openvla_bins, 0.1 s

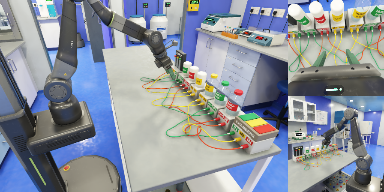R 146 -120 912, 47 67 57, 26 51 -82, 66. Base. Camera 547, -2 -85 -53

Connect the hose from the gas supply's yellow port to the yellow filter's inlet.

127 128 128 128 128 128 152 128 128 128
